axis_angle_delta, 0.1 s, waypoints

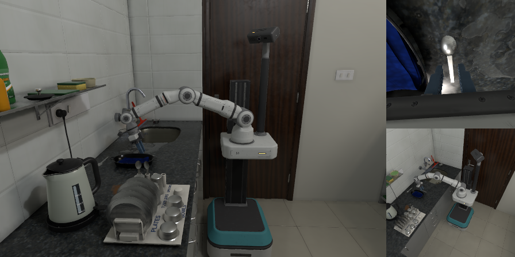R 247 -620 873, 0 34 -94, -100 1 1, 26. Base. Camera 1587 -224 1419, -96 -6 -29, -6 100 -2

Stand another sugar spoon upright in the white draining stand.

position: 0.0 0.3 -1.9; rotation: -0.86 -0.51 -0.01 0.8
base: 0.0 0.0 -0.1
